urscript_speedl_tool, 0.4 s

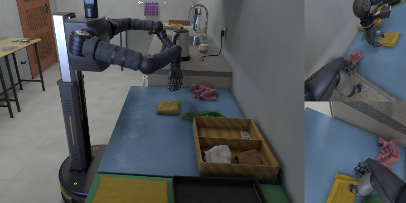R 119 568 1372, -25 82 -52, 37 58 73, 31, tips 15 24 125, 21 70 125, 4 70 126, -13 70 122, -28 73 109. L 114 457 1634, -1 100 0, -78 -1 62, 36, tips 14 -21 124, 21 -72 125, 4 -72 125, -13 -73 122, -28 -75 109. Base. Camera 670, 1 43 90, 100 -2 0

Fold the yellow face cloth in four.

speedl(in_tool([0.007, -0.029, 0.009, -0.39, 0.18, 0.52]), a=5) # right
rq_move(170) # right
set_thumb([0.000, 0.000, 0.000]) # right
set_index([0.000, 0.000, 0.000]) # right
set_middle([0.000, 0.000, 0.000]) # right
set_ring([0.000, 0.000, 0.000]) # right
set_little([0.000, 0.000, 0.000]) # right
speedl(in_tool([0.000, 0.000, 0.000, 0.00, 0.00, 0.00]), a=5) # left
rq_move(158) # left
set_thumb([0.000, 0.000, 0.000]) # left
set_index([0.000, 0.000, 0.000]) # left
set_middle([0.000, 0.000, 0.000]) # left
set_ring([0.000, 0.000, 0.000]) # left
set_little([0.000, 0.000, 0.000]) # left
set_base([0.000, 0.000, 0.000])
